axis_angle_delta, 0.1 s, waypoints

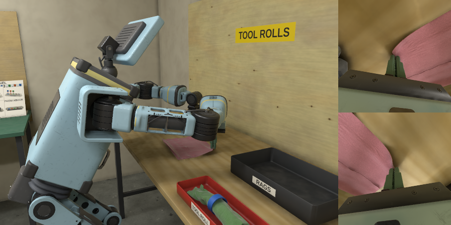R 575 -125 37, 2 0 -100, 78 -63 1, 2. L 594 101 19, 0 0 -100, -77 -64 0, 2. Base. Camera -80 -1161 501, 37 90 -24, 92 -39 -2

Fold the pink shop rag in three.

right position: -0.7 0.1 0.9; rotation: -0.10 -0.13 0.99 5.7; gripper: 0.1
left position: -0.7 0.1 2.0; rotation: 0.05 -0.08 -1.00 7.8; gripper: 0.2
base: 0.0 0.0 0.0
